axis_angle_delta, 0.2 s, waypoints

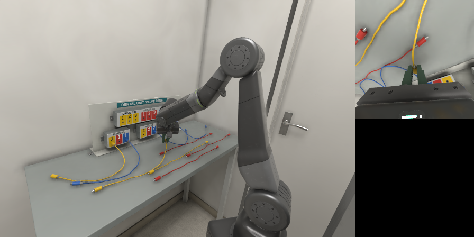R 528 249 908, 42 0 -91, 0 100 0, 11. Base. Camera -254 387 1298, 92 -23 -31, -22 -97 8

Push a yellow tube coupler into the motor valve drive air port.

position: 1.3 2.3 0.3; rotation: 0.00 0.00 1.00 9.0; gripper: 0.0
base: 0.0 0.0 0.0
